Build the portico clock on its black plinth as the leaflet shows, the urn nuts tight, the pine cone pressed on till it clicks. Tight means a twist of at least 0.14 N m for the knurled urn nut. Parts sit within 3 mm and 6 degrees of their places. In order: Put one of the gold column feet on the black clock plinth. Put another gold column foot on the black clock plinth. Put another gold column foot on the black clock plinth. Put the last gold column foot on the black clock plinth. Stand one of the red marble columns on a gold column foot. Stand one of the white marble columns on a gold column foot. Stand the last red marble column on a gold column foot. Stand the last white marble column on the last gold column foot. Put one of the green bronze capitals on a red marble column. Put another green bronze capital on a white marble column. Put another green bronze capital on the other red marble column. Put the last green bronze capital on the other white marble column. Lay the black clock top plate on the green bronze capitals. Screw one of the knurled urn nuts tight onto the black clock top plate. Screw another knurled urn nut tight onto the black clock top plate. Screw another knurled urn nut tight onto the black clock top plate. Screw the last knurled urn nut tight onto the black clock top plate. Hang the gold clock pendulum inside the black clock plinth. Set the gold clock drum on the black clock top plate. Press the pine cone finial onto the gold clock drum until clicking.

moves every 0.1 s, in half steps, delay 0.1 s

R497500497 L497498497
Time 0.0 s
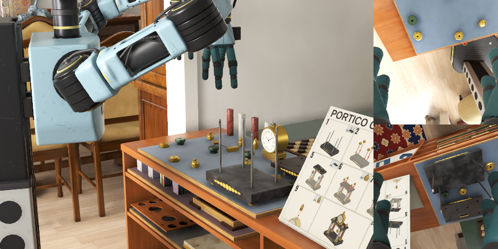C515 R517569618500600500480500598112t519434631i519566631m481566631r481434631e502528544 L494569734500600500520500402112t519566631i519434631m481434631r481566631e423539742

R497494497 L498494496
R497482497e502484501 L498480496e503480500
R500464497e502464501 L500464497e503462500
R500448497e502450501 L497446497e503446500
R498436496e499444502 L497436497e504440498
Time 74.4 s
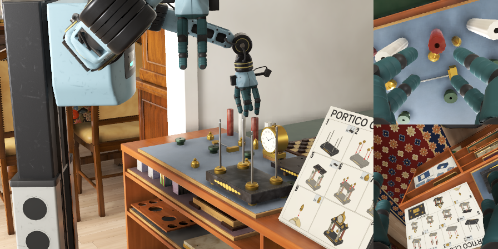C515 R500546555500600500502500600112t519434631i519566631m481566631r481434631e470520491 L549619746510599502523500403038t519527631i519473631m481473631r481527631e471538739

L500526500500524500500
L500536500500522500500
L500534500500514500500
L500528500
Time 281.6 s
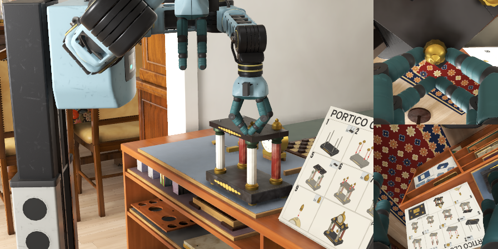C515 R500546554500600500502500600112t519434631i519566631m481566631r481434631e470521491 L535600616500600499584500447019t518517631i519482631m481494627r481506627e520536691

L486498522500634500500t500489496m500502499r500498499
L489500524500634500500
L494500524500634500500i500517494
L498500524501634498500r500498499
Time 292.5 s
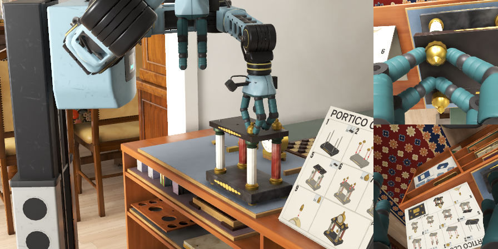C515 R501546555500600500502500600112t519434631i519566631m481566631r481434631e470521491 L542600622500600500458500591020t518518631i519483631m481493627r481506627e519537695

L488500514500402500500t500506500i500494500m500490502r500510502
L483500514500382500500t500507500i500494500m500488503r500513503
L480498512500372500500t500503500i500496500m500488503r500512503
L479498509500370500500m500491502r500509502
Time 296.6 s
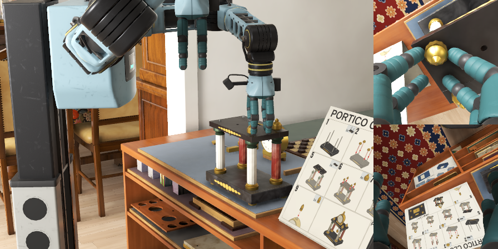C515 R500547554500600500502500600112t519434631i519566631m481566631r481434631e470521491 L542600620500600500499500600023t518520631i519481631m481484631r481516631e520535692

L497500501500506500500t500481492i500526487m500522488r500478488
L496498495500532500500i500526488m500513493r500487493
L494498490500564500500t500484494i500525489m500512495r500489495
L491498486500596500500i500524489m500511495
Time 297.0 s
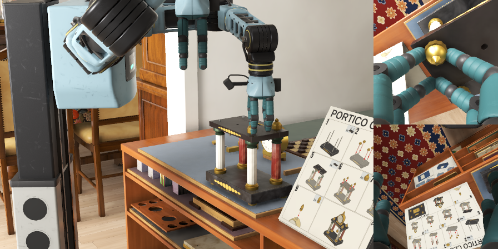C515 R501547555500600500502500600112t519434631i519566631m481566631r481434631e470521491 L542601620500600500510500599019t518517630i519483631m481494626r481505626e520535692

L490498485500618500500t500482493i500527487m500514493r500486493
L485498485500628500500t500480492i500530485m500516490r500483490
L483498486498632499500t500479491i500532483m500519489r500481489
L480498491498632499500t500478490i500534481m500520487r500480487
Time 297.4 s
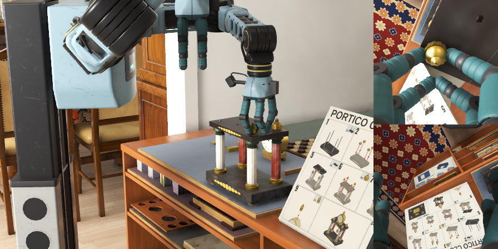C515 R501547554500600500502500600112t519434631i519566631m481566631r481434631e470521491 L541601617500600500573500569018t518517630i519483631m481495627r481505627e521536690

L478498495500634500500i500533482
L478498499500634500500i500532482m500519488r500481488
L476498503500632500500t500479491i500531483m500518489r500482489e499494502
L478498506500632500500
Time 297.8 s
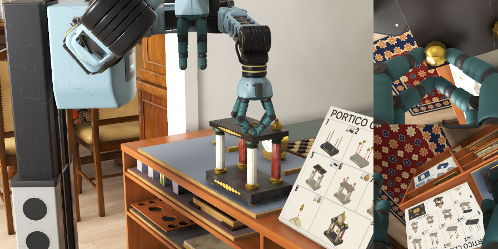C515 R500547554500600500502500600112t519434631i519566631m481566631r481434631e470521491 L537601615500600500600500494018t518517630i519483631m481495627r481505627e521536690

L480498512500632500500t500480492i500530484m500517490r500483490
L481498515500634500500
L483498518500632500500
L489498521500632500500t500481492i500529485m500516491r500485491
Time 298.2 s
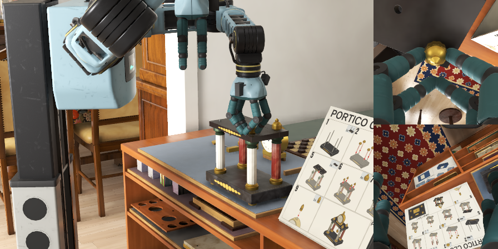C515 R500546554500600500502500600112t519434631i519566631m481566631r481434631e470521491 L534601617500600500564500423018t518517630i519483631m481495627r481505627e520536692

L493498521500632500500t500482492i500528486m500515491
L497498523500634500500m500514492r500486492
L501498523500634500500t500482493i500527487
L506498522500634500500e494494515
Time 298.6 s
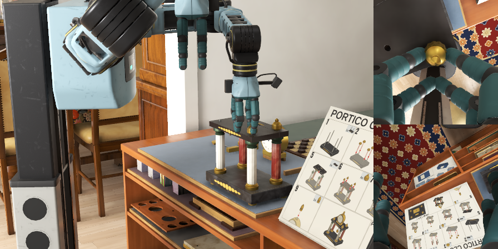C515 R500546555500600500502500600112t519434631i519566631m481566631r481434631e470521491 L533601621500600500487500401018t519517630i519483631m481495627r481505627e519537696

L510500519500632500500
L514498517500632500500
L516498513500632500500t500483493i500526487m500513493r500487493
L518500510500634500500i500526488
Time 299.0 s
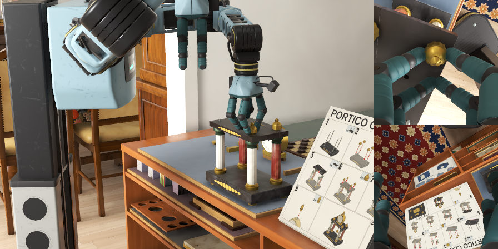C515 R500546555500600500502500600112t519434631i519566631m481566631r481434631e470521491 L535601624499600500419500441018t519517631i519483631m481495627r481505627e518536698

L519500506498634499500r500488493
L520498502498634499500m500512493
L520498497500632500500i500525488e504494488
L518498492500632500500
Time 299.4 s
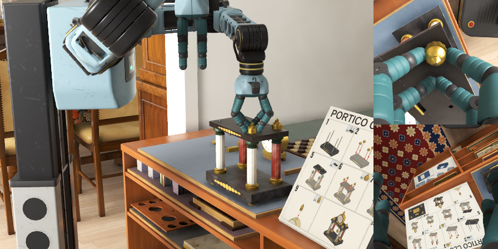C515 R500546555500600500502500600112t519434631i519566631m481566631r481434631e470521491 L538601625500600500402500520018t519517630i519483631m481494627r481505627e518537697

L516498488500630500500
L512498486500620500500
L508498489500602500500
L505498491498566499500
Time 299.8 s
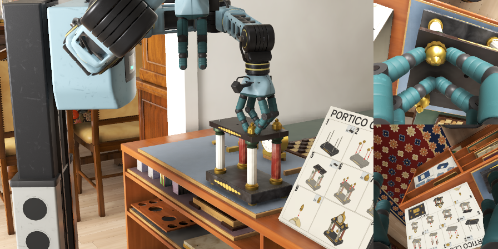C515 R501546555500600500502500600112t519434631i519566631m481566631r481434631e470521491 L541601623499600501443499582018t519517631i519483631m481494627r481505627e519537695

hold
hold
hold
Lt500486495i501522491m500509496r500491496
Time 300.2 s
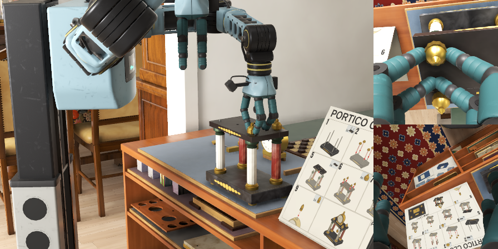C515 R500546555500600500502500600112t519434631i519566631m481566631r481434631e470521491 L542601622500600500462500592018t519517631i519483631m481494627r481505627e519537694

Lt500491497i500514495m500504498r500496498
L497498501500496500500t500497499i500505498m500501499r500499499
L496498503500488500500t500501500i500499500m500499500r500501500
L494500506500462500500t500503500i500497500m500497500r500503500
L492500511500432500500t500504500i500495500m500496500r500504500
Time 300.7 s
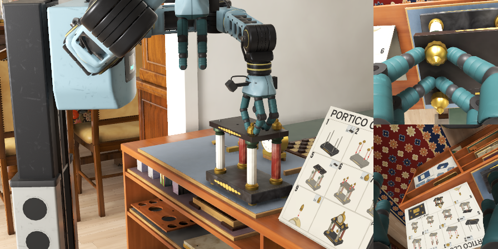C515 R501547555500600500502500600112t519434631i519566631m481566631r481434631e470521491 L542601622500600500454500589023t519520631i519481631m481492627r481507627e519537695

L488500514500402500500t500506500i500493500m500488502r500512502
L483498514500382500500t500505500i500496500m500487503r500513503
L480498512500372500500t500502500m500488503r500512503e495494513
L477500508500370500500e496494512
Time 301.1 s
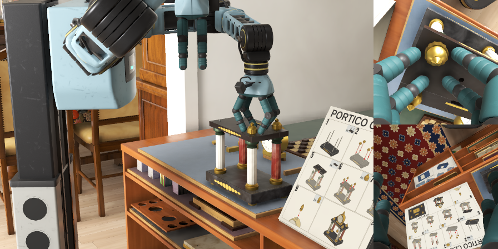C515 R500546555500600500502500600112t519434631i519566631m481566631r481434631e470521491 L540601624500600500409500541034t519525631i519476631m481481630r481519630e518537697

L477500506500368500500m500496501r500505501e498492504
L477500501500368500500e499496502
L479498498500368500500m500498500
L480498491500368500500
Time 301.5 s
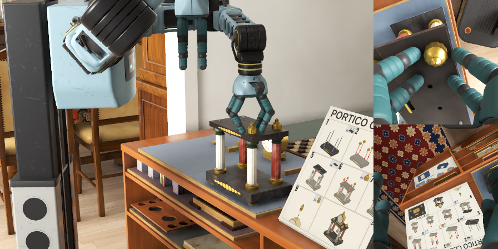C515 R500547555500600500502500600112t519434631i519566631m481566631r481434631e470521491 L536601624500600500407500462033t519525631i519476631m481477631r481524631e518536698

L482498488500368500500
L483500484500368500500
L488500484500368500500
L492500482498368499500
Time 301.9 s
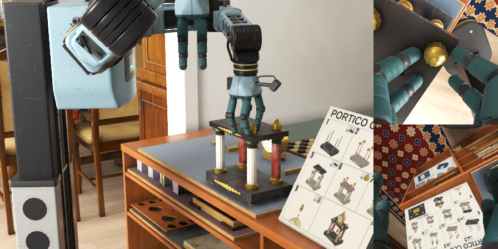C515 R500547555500600500502500600112t519434631i519566631m481566631r481434631e470521491 L533601622500600500464500407033t519525631i519476631m481476631r481524631e519536696

L497498480498368499500
L499498481500368500500e506494481
L505500482500368500500
L509500484500368500500
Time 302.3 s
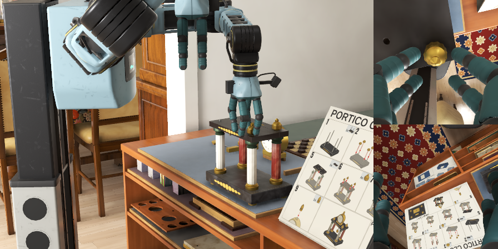C515 R500547555500600500502500600112t519434631i519566631m481566631r481434631e470521491 L533601618500600500543500410033t519525631i519476631m481476631r481524631e520536693

L512498486500368500500
L513498489500368500500
L515498492500368500500
L518500496498368499500
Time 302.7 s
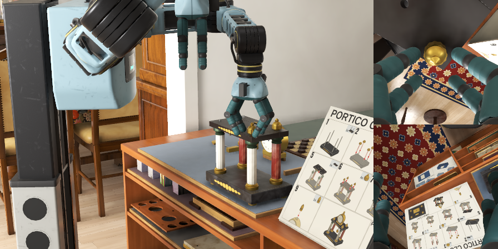C515 R500547554500600500502500600112t519434631i519566631m481566631r481434631e470521491 L536601616499600500595501469033t519525631i519476631m481476631r481524631e520536690

L520500502499368497500
L519500506501368498500
L518498510500368500500
L516498513500368500500
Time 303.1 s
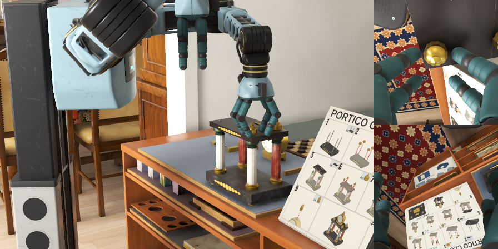C515 R500547554500600500502500600112t519434631i519566631m481566631r481434631e470521491 L540601616500600500588500548033t519525631i519476631m481476631r481524631e521536689

L511498517500368500500e498494508
L510500519500370500500e497490510
L506500519498382499500e497490510
L502500517498400499500e497496510
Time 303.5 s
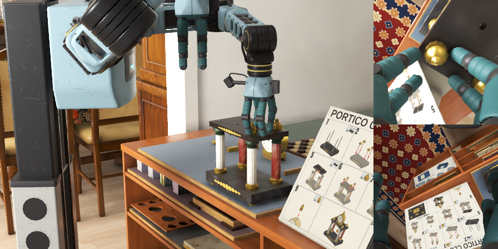C515 R500547555500600500502500600112t519434631i519566631m481566631r481434631e470521491 L542601619500600500527500596033t519525631i519476631m481476631r481524631e520535691

L500498513500436500500e498502508
hold
L498498504500490500500
hold
